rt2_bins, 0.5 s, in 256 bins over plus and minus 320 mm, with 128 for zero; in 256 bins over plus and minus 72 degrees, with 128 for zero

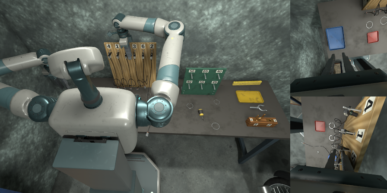R 636 -33 379, 1 -11 -99, 100 0 1, 22. L 402 389 308, 0 0 -100, 0 -100 0, 30. Base. Camera -282 -230 1131, 60 7 -80, 6 -100 -5

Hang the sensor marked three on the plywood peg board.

0 105 126 138 128 128 127 211 128 128 128 128 128 128 195 128 128 128
